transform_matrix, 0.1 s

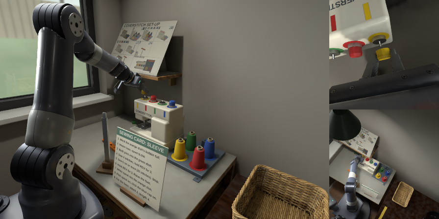R 618 202 282, 79 -1 -61, 0 100 -2, 29. Base. Camera -62 -491 520, 73 59 -33, 64 -77 4
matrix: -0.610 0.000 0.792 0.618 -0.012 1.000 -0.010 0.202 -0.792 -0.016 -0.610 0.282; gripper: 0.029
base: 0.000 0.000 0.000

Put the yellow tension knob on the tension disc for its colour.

matrix: -0.608 -0.002 0.794 0.621 -0.009 1.000 -0.004 0.198 -0.794 -0.010 -0.608 0.280; gripper: 0.023
